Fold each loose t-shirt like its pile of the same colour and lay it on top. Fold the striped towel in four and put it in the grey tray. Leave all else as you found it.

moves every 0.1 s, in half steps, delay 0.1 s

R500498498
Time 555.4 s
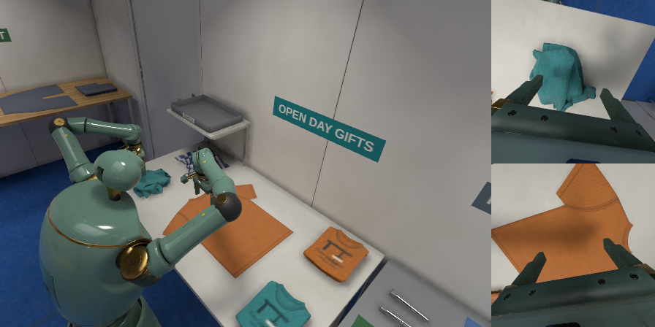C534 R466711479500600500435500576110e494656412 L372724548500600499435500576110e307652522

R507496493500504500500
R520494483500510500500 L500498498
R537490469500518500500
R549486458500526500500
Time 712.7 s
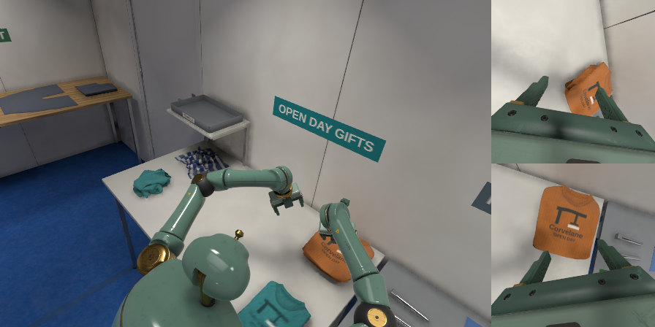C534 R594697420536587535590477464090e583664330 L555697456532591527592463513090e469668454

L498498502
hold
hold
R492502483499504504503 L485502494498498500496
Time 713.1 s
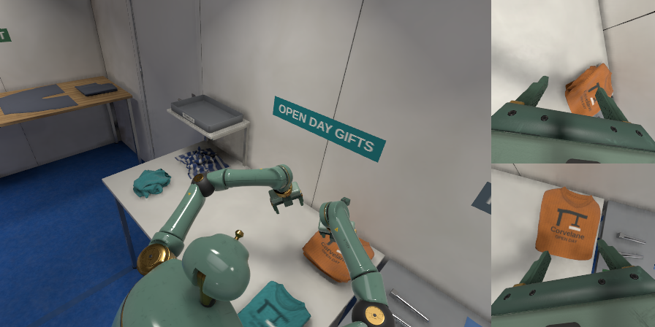C534 R594696421536586535590478462090e582664331 L555697457532591527592464512090e469668454

R483506464497508506493 L466508486497496504490
R475508445497514510500 L449512478493496507500
R471512431496518513493 L436518474491494509493
R466514422494522517500 L426522471489492509500
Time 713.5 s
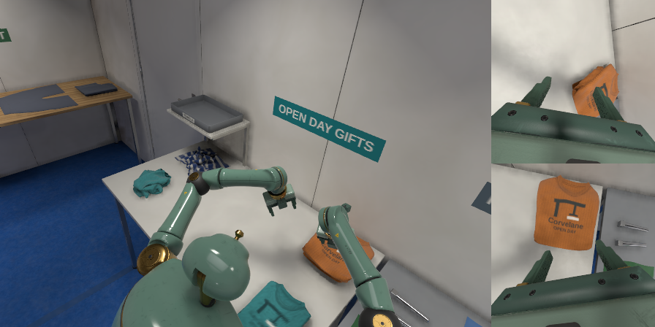C534 R590698413533589531588483455078e585663326 L547699454528593524593467516073e465668456

R461516414494524517494 L420522470487492512493
R461516412494524517500 L415524468488492514500
R461516412492524519495 L417522466488492514493
R461516412492524519500 L417524466485492512500
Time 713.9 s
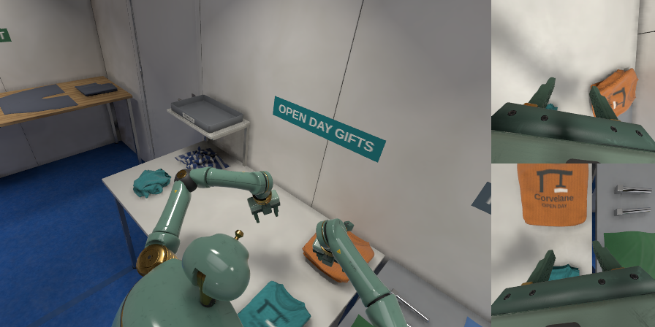C534 R582702395527594523581491441067e590663315 L530704447520596518594476524059e453667458

R461518412492524519495 L417524468485492512494
R461516416492522517500 L422522469487492512500
R464514424494520517500 L430518470489492511497
R472510439496516513500 L443516477491494511500
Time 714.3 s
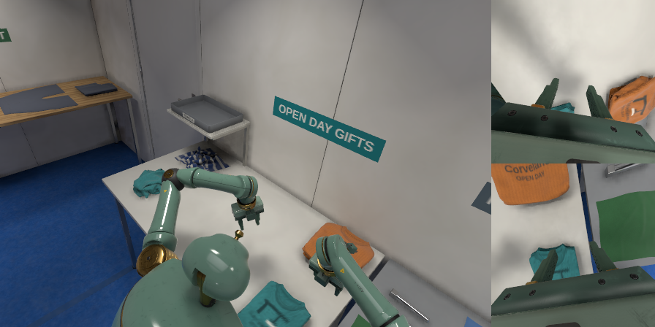C534 R575706377518597515570498429062e593666305 L513709440512599510594486532050e441668459

R480508454495512509500 L458512483493496507500
R487504475497508506500 L477506491
R495502491499502504503 L492502497498500502500
R500500498
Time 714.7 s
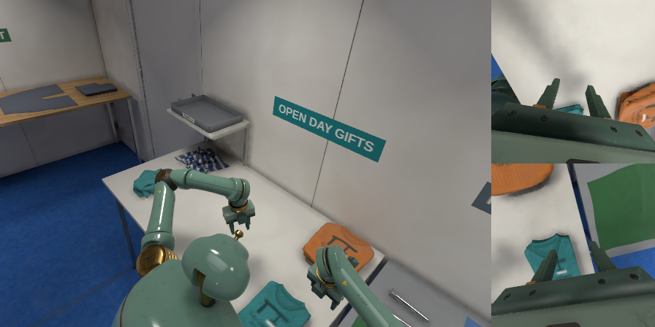C534 R571707369513598512565501424062e595668298 L506711437508600506593491534050e435669459

R500500500498500500495
hold
hold
hold
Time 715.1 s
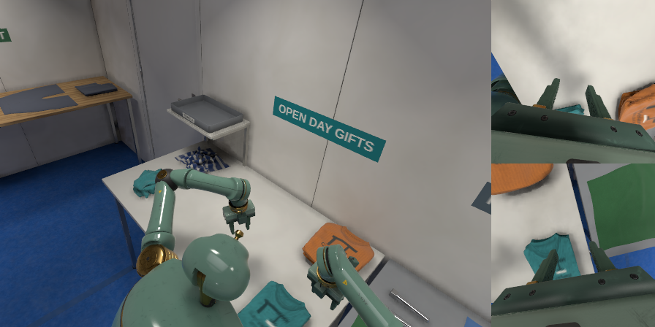C534 R571707369513599511565500424060e595668299 L506711438507600506594491534050e435669459

hold
B500502500
B499506500
B498511500
B498517500
B498522500
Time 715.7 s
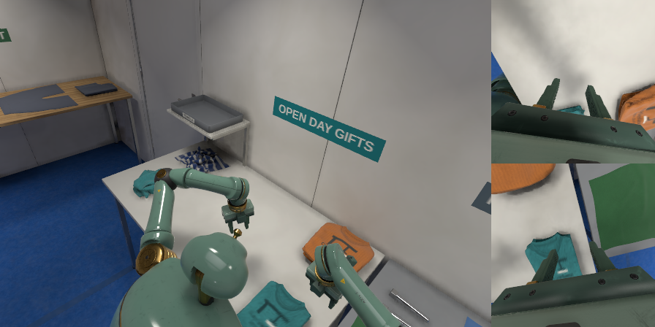C534 R569707371513599511565500424060e593668300 L504711439507600506594491534050e433669461

B497526500
B496530500
B495534500
B495538500
